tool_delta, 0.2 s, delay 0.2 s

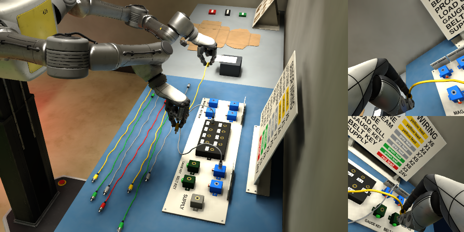R 16 731 1008, 0 98 -19, 92 -8 -40, 1, tips 16 38 135, 18 62 136, 7 49 68, -11 46 61. L 157 731 1476, 10 98 17, -99 11 -4, 1, tips 16 -38 134, 17 -62 136, 7 -48 72, -11 -45 64. Base. Camera 926, 0 57 82, 100 -1 0

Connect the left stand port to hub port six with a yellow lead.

R579521486500531508499t501512496i502488496m500500500r500500500 L535456496499530485499t502489496i502511497m500500497r500499499 B500500500
